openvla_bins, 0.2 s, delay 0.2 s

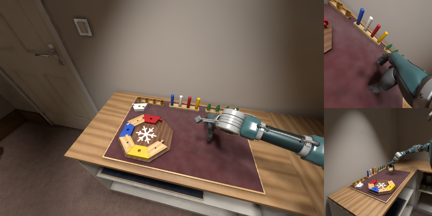R 231 113 634, 0 72 69, 15 -69 71, 74, tips 15 2 125, 24 91 126, 7 91 125, -10 40 66, -22 39 59. Base. Camera 607, 0 -72 -70

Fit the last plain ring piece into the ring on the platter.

168 121 136 129 125 126 198 128 128 128 128 128 128 128 128 128 128 128 128 128 128 128 128 128 128
